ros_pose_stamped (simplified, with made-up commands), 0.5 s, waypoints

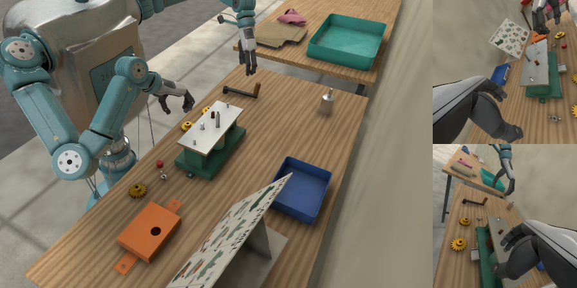R 364 9 198, -6 13 -99, 69 72 5, 39, tips 15 20 124, 22 74 125, 4 74 125. L 460 330 223, 0 0 -100, -70 71 0, 68, tips 15 -5 124, 21 -88 126, 4 -88 125. Base. Camera 851 -625 797, -34 64 -69, 88 48 1
right_pose: {position: {x: 0.3639, y: 0.0093, z: 0.1985}, orientation: {x: -0.371, y: -0.926, z: -0.050, w: 0.054}}
right_gripper: {position: 0.0395}
right_thumb: {thumb_x: 0.0153, thumb_y: 0.0195, thumb_z: 0.1240}
right_index: {index_x: 0.0217, index_y: 0.0738, index_z: 0.1249}
right_middle: {middle_x: 0.0044, middle_y: 0.0742, middle_z: 0.1249}
left_pose: {position: {x: 0.4604, y: 0.3296, z: 0.2227}, orientation: {x: -0.380, y: 0.925, z: -0.002, w: 0.001}}
left_gripper: {position: 0.0683}
left_thumb: {thumb_x: 0.0153, thumb_y: -0.0048, thumb_z: 0.1244}
left_index: {index_x: 0.0206, index_y: -0.0882, index_z: 0.1256}
left_middle: {middle_x: 0.0044, middle_y: -0.0880, middle_z: 0.1250}
base: {forward: 0.0000, left: 0.0000, turn_left: 0.000}

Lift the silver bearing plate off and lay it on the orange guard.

right_pose: {position: {x: 0.3980, y: -0.0701, z: 0.2078}, orientation: {x: -0.530, y: -0.840, z: -0.077, w: 0.081}}
right_gripper: {position: 0.0391}
right_thumb: {thumb_x: 0.0154, thumb_y: 0.0195, thumb_z: 0.1240}
right_index: {index_x: 0.0216, index_y: 0.0734, index_z: 0.1248}
right_middle: {middle_x: 0.0045, middle_y: 0.0741, middle_z: 0.1249}
left_pose: {position: {x: 0.4595, y: 0.3248, z: 0.2238}, orientation: {x: -0.376, y: 0.927, z: -0.013, w: -0.002}}
left_gripper: {position: 0.0684}
left_thumb: {thumb_x: 0.0151, thumb_y: -0.0049, thumb_z: 0.1244}
left_index: {index_x: 0.0205, index_y: -0.0879, index_z: 0.1255}
base: {forward: 0.0001, left: 0.0000, turn_left: 0.000}
